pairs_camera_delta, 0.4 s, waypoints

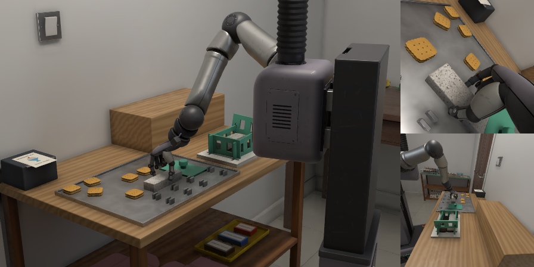R -111 124 1583, 2 98 18, -87 -7 49, 27, tips 13 12 104, 12 66 105, 5 38 53, -8 36 47. Base. Camera 1421, -1 -95 -30

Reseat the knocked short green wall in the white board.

position x=+0 y=+0 z=+0 rotation rx=+0.1 ry=+0.0 rz=+0.0 grip=+6 thumb thumb_x=+0 thumb_y=-4 thumb_z=+0 index index_x=+0 index_y=+5 index_z=+0 middle middle_x=+0 middle_y=+0 middle_z=+5 ring ring_x=+0 ring_y=-3 ring_z=+6 | base forward=+0 left=+0 turn_left=+0.0
